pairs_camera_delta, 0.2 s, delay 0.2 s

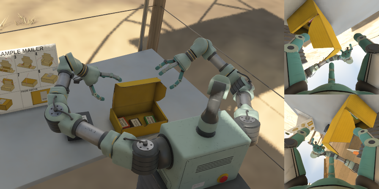R 107 -92 1860, -79 60 9, 39 61 -69, 124, tips 0 -70 147, 60 35 147, -61 35 147. L -159 -46 1751, 64 36 68, -39 -61 69, 125, tips 0 71 147, 61 -35 147, -61 -35 146. Base. Camera 1291, 12 -78 -62

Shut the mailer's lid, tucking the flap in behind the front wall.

R: position x=-22 y=+12 z=-6 rotation rx=+0.4 ry=+0.2 rz=-0.1 grip=-7 thumb thumb_x=+0 thumb_y=+5 thumb_z=+0 index index_x=-3 index_y=-1 index_z=+0 middle middle_x=+4 middle_y=-2 middle_z=+0 | L: position x=+22 y=+5 z=+12 rotation rx=-0.1 ry=+0.0 rz=-0.1 grip=-9 thumb thumb_x=+0 thumb_y=-5 thumb_z=+0 index index_x=-4 index_y=+2 index_z=+0 middle middle_x=+4 middle_y=+2 middle_z=+0 | base forward=+0 left=+0 turn_left=+0.0
